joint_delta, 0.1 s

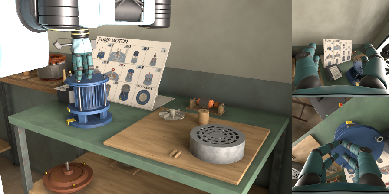R joints 85 24 -91 116 -95 89 -146, 351 -16 192, 0 0 -100, 53 85 0, 6, tips 18 -11 131, 19 12 131, -19 12 131, -19 -12 131. L joints -1 22 55 127 -81 85 -108, 412 367 404, 80 -60 -7, -55 -77 32, 112, tips 19 66 131, 19 -66 131, -19 -66 131, -19 66 131. Torso joints 773. Base. Camera -441 -784 472, 80 51 -32, 54 -84 -1

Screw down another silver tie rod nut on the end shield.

R500499499499499499478499t500500499i500500500m500500500r500500500 B500500500
